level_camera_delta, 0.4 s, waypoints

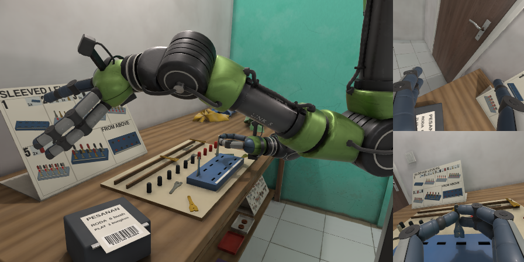R 84 265 853, -95 -1 32, 32 12 94, 0, tips 0 -9 129, 12 7 131, -12 8 131. L -228 104 422, -84 50 -19, -39 -32 86, 126, tips 0 75 145, 12 -74 147, -12 -74 147. Base. Camera 364, 1 27 96, 100 -4 0

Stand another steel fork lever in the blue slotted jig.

R501504498498505501500t500506496i500497498m500497498 L500500500i500500500 B500500500
